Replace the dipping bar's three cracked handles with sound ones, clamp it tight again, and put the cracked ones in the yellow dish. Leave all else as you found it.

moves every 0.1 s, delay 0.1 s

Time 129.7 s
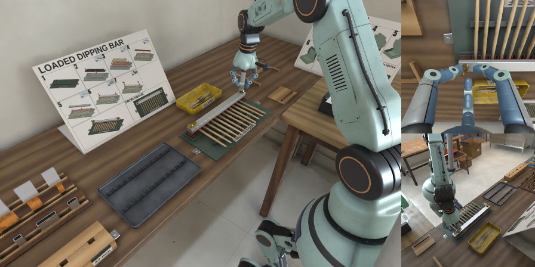C543 R546642472500600500404500472023t500480647i517509647m483510646e566538398

R500508500
hold
hold
hold
R500500500
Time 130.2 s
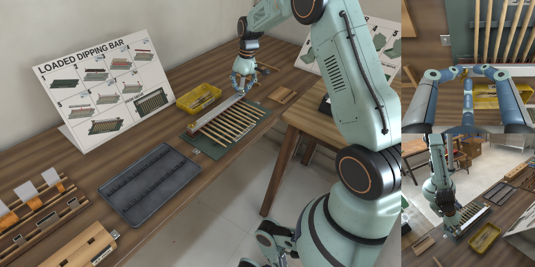C543 R546646472500600500404500472023t500480647i517509647m483510646e566539399

R499500500500509500500
R498500501500524500500
R497500502500538500500
R497500502500547501500
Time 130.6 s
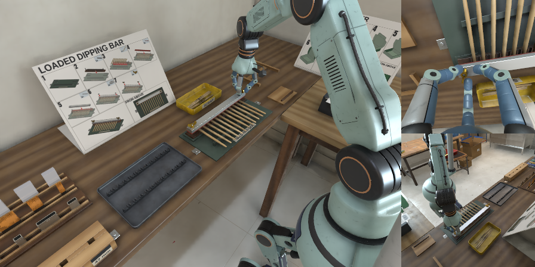C543 R545646472500600500400500496023t500480647i517509647m483510646e566539399

R497500503500552501500
R498500503500553500500t500501500
R499500504500553500500
R499500504500554500500m500498501
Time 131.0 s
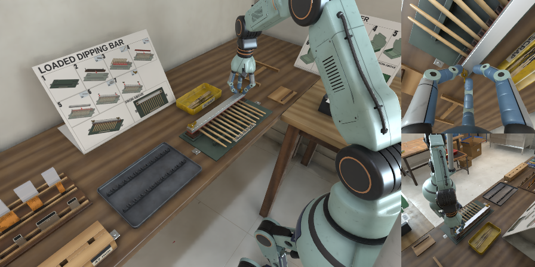C543 R544646473500600500427500568023t500480647i517509647m484511646e565540400

R500500504500554501500t500502499m500497500
R501500504500554501500
R502500504500554500500
R503500503500554500500m499497500
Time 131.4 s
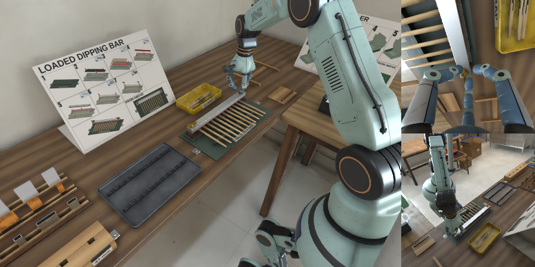C543 R544646475500600500501500600023t500481647i517509647m484511647e565541401

R503500502500553500500m499496500
R504500502500553500500
R504500501500554501500
R504500500501554501500
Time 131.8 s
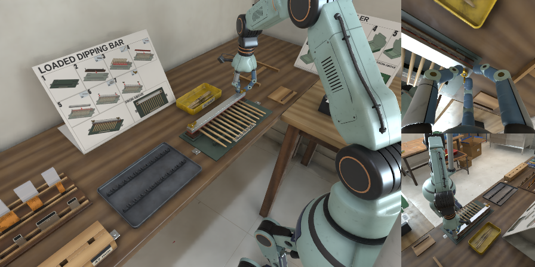C543 R546646476500600499573500568022t500481646i517509647m484510647e566542402

R504500499500554500500
R504500498500553500500
R503500498500553500500
R503500497500554500500
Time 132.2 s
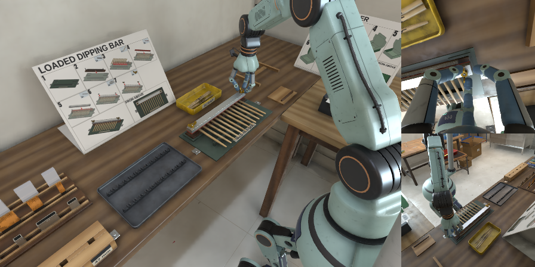C543 R547646476500600500600500493022t500481646i517509647m484509647e566541402

R502500498500542500500m498497499
R501500499500519500500
hold
hold
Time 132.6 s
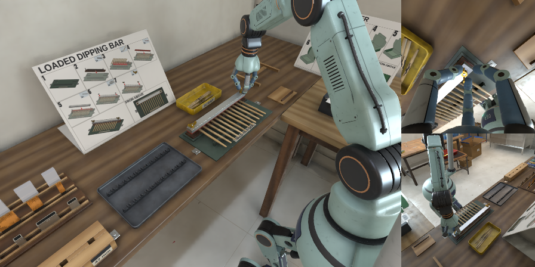C543 R548646475500600500585500447022t500481647i517509647m484509646e567541401

R498500501500477500500t500499500i502501500m496499500
R497500503500458500500t500498500m496500500
R498500502500469500500m496501500
R500499501500489500500m499502500
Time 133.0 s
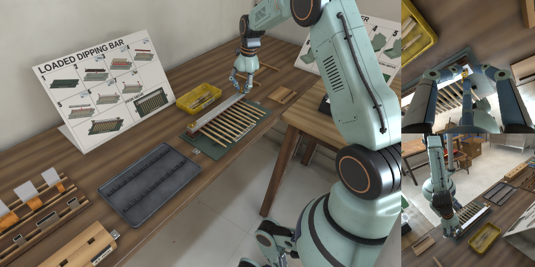C543 R547646476500600500598500482025t500480647i518510647m481508646e567541402

R500493500m501502501
R500486499500499500500
R497478497500493500500
R493476493500485500500m501500500
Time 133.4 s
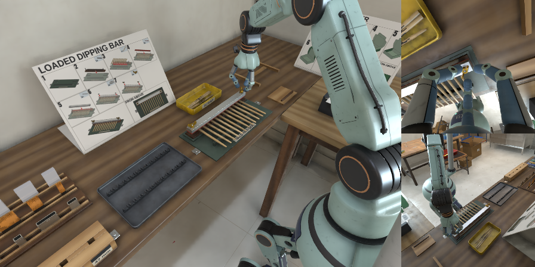C543 R547642476500600500599500488027t500479647i519510647m481510647e567540401

R487484485500470500500
R481494479500456499500i499500500
R478498477500450499500
R478500477500448500500
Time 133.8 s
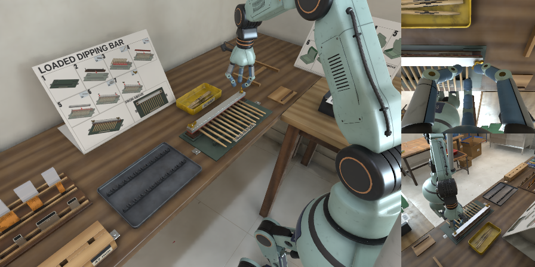C543 R541636469500600500592500540027t500479647i518511647m481511647e566535395

R479501476499448500500
R478500476499449500500t500501500m501500500
R478500477500449500500
R478500477500448500500
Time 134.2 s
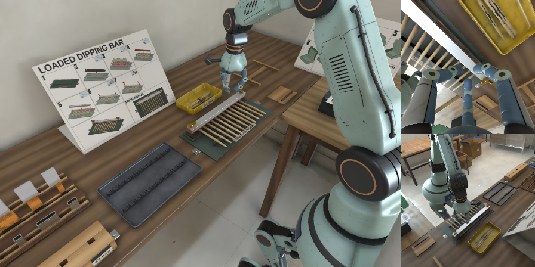C543 R531636458500600500536500593026t500479646i518510647m481511647e563532389

R478500476499449500500
R478500476499449500500
R479500477500449500500
R478500477500448500500
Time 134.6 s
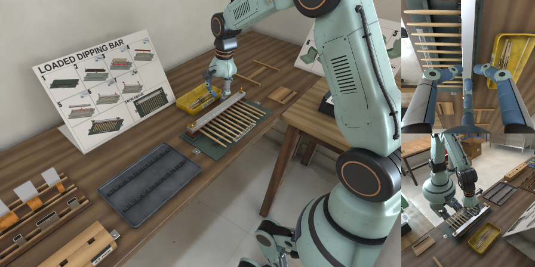C543 R521636448500600500459500591025t500480646i518510647m482511647e560530383

R478500476500448500500
R478500476500448500500t500501500i498499499m502499499
R478499477500449499500i499499500m501499500
R478500477500448499500
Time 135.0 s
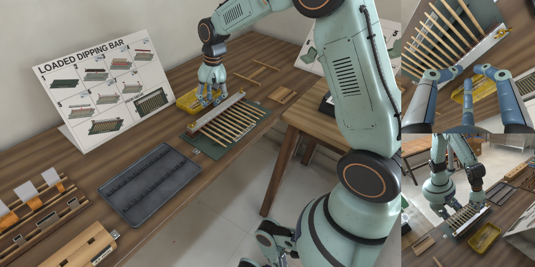C543 R511636437500600501406500535024t500480646i517510647m483510647e558528379

R478500476499448500500
R479500476499449500500t500501500i499499500m502499500
R479500477500449500500t500500501i499500500m501500500
R479500478500452500500t500500501
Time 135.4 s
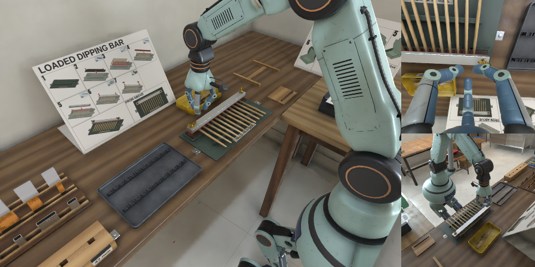C543 R501636427500600500410500457022t500481646i517509647m484509647e555528375

R483500482500462500500t500499500
R489500488500474500500
R495500495500487500500
hold
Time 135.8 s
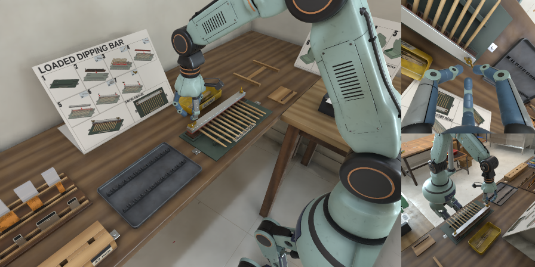C543 R495636420500600500442500418022t500480647i516510647m484510647e552528372

R500500500t500501500
hold
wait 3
R500506500
R499513499499501500500
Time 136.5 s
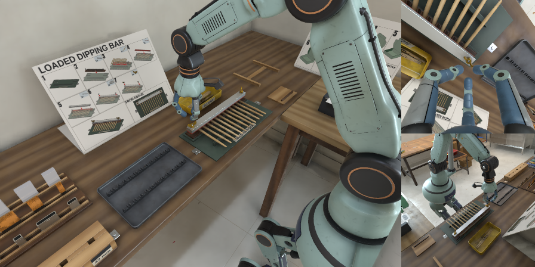C543 R495636420500600500443500418021t500481647i516510647m484510647e552528372

R499517499
R500518500500501500500
R500516500
R500513500
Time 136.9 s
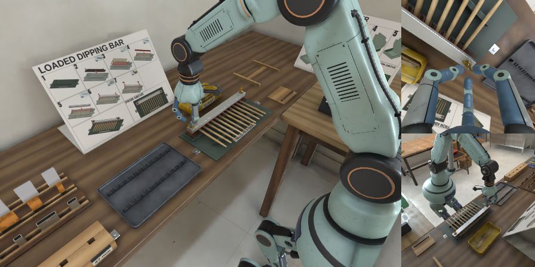C543 R495642420500600500442500419021t500481647i516510647m484510647e550531374

R500507500
hold
hold
hold
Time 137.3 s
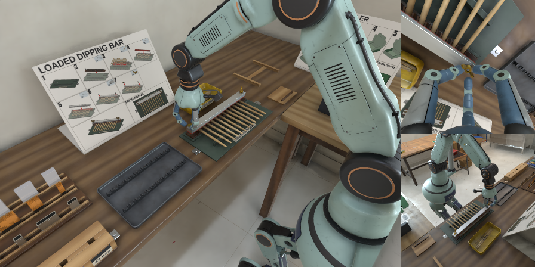C543 R495646420500600500442500419021t500481647i516510647m484510647e549532375

R500500501500516500500
R500500503500534500500
R501500504500545501500
R502500503500551501500
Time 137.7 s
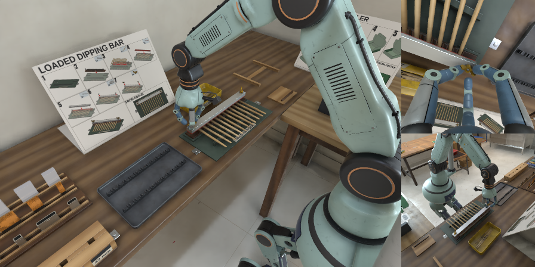C543 R495646421500600500418500443021t500481647i516510647m484510647e549532375

R504500502500554500500t500499500
R504500502499554500500
R504500501499554500500i500500499
R504500501500555500500
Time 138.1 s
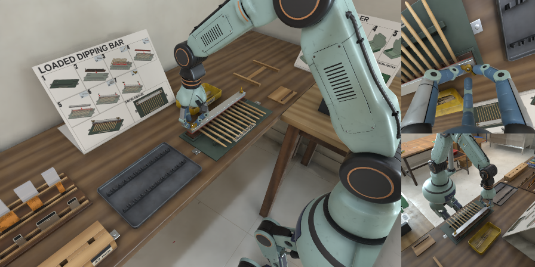C543 R496646422500600500402500520022t500481646i517510647m484510647e549532376

R505500500500555500500
R505500499500554500500
R504500498500554500500
R503500497500554501500i498499500
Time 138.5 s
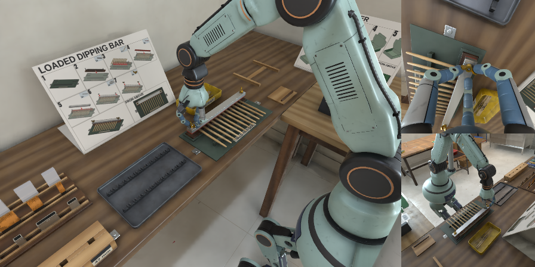C543 R498646422500600500449500586023t500481646i519510647m484510647e550531376

R502500496500555501500i497499500
R502500496500553500500t500499501
R501500497500543500500i496500499
R500500498500534500500i495500499
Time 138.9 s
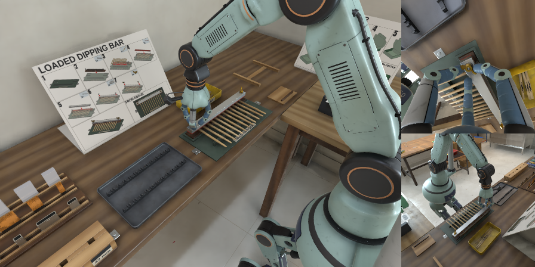C543 R499646420500600500526500597023t500481647i519509647m484510647e551530375

R500500498499529500500t500499500i494500498
R500500498499528500500t500499500
R500500498500529500500i493501498
R500500497500529500500
